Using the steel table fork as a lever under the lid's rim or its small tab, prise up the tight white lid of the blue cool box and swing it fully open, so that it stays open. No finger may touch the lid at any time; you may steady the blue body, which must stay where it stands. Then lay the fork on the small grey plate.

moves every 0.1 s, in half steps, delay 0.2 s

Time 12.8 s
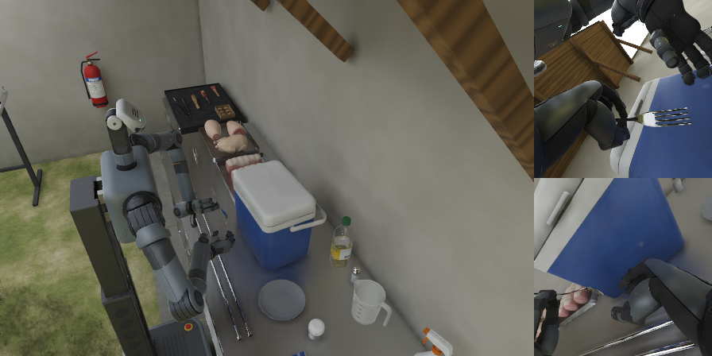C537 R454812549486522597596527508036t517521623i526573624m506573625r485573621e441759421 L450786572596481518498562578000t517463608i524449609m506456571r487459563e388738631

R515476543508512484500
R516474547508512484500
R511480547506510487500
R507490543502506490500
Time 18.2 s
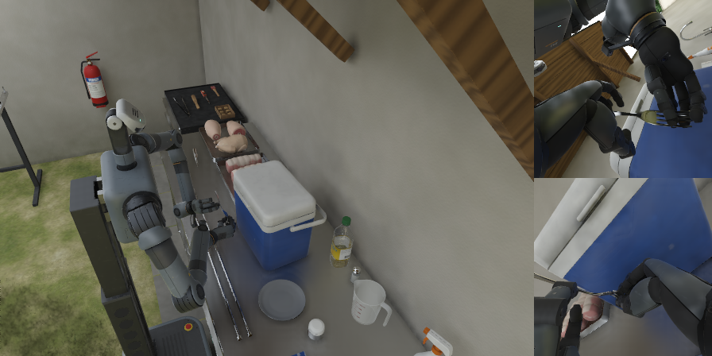C537 R459805567498517599599513499000t517540622i524553624m506551625r488546620e439771436 L449786572596481518497563578027t517484608i527424609m506456575r487460567e387738632

L434494546e442478521
L434492566500504500500e434462524
R500500500502502501500t507534480i498479489m500485490 L440492580500510500500e442454521
R501506494503508504500 L457490592500518500500e448448517
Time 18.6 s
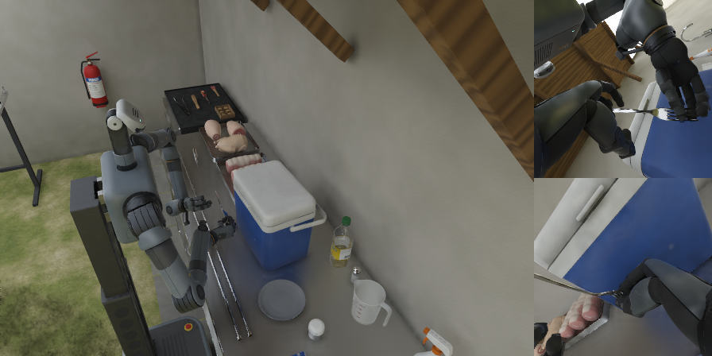C537 R459805567498517599599513499000t517540622i524553624m506551625r488546620e439771436 L436786578597481518498562578027t517484608i527424609m506456575r487460567e375733636

R501510487504516506500 L470488601500526500500e458446514
R503512484504524511500 L477488602500530500500
R502516481505530513500 L480490594498528499500
R501518478507534512500 L484492576498520499500
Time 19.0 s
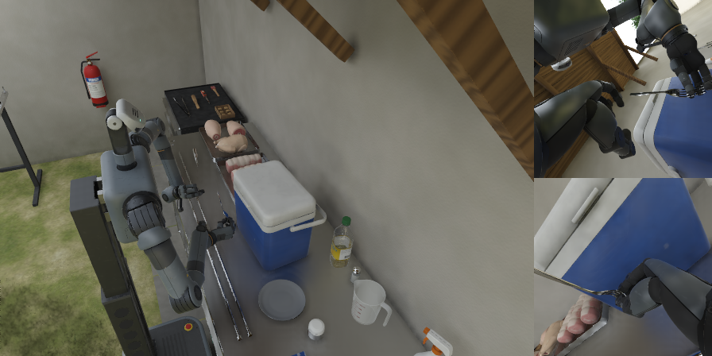C537 R459807566506515599598516491000t518540622i524553624m506551624r488545620e433773436 L427783598598482502510562578027t517484608i527424609m506456575r487460567e366722639

R501518478507536512500 L490494555500514500500
R501518478507536514500 L496496527500508500500
R503520479507534514500 L499498506
R507518481507534514500t506533482m500485491
